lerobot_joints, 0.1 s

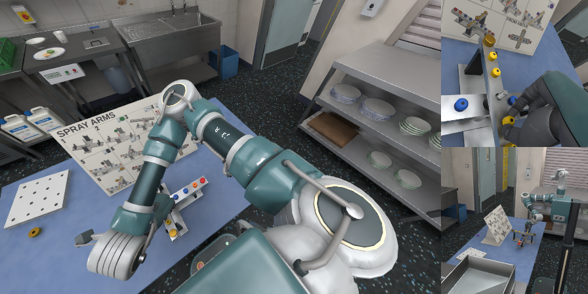R joints 87 -2 -113 126 -114 111 -13, 313 53 122, 1 -2 -100, 80 -60 2, 3, tips 15 33 124, 16 58 125, 7 45 63, -10 43 55, -22 42 51. Torso joints 796. Base. Head -35 54. Camera 113 -43 648, 48 -33 -81, -57 -82 0
{"j1.pos": 86.9, "j2.pos": -1.8, "j3.pos": -112.8, "j4.pos": 125.6, "j5.pos": -114.2, "j6.pos": 111.4, "j7.pos": -13.0, "grip.pos": 3, "thumb_x.pos": 15.1, "thumb_y.pos": 33.4, "thumb_z.pos": 124.1, "index_x.pos": 16.0, "index_y.pos": 58.2, "index_z.pos": 125.4, "middle_x.pos": 6.9, "middle_y.pos": 45.2, "middle_z.pos": 62.7, "ring_x.pos": -9.7, "ring_y.pos": 43.3, "ring_z.pos": 55.4, "little_x.pos": -22.2, "little_y.pos": 42.2, "little_z.pos": 50.7, "t1.pos": 796.3, "forward.pos": 0.0, "left.pos": 0.0, "turn_left.pos": 0.0, "pan.pos": -34.8, "tilt.pos": 54.4}

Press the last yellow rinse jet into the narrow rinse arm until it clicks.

{"j1.pos": 86.4, "j2.pos": -2.1, "j3.pos": -113.8, "j4.pos": 125.2, "j5.pos": -115.0, "j6.pos": 110.8, "j7.pos": -12.7, "grip.pos": 0, "thumb_x.pos": 16.9, "thumb_y.pos": 45.1, "thumb_z.pos": 121.3, "index_x.pos": 17.8, "index_y.pos": 47.0, "index_z.pos": 121.3, "middle_x.pos": 6.9, "middle_y.pos": 45.2, "middle_z.pos": 62.7, "ring_x.pos": -9.8, "ring_y.pos": 43.5, "ring_z.pos": 55.2, "little_x.pos": -21.8, "little_y.pos": 42.2, "little_z.pos": 50.7, "t1.pos": 795.8, "forward.pos": 0.1, "left.pos": 0.1, "turn_left.pos": 0.0, "pan.pos": -34.7, "tilt.pos": 54.4}
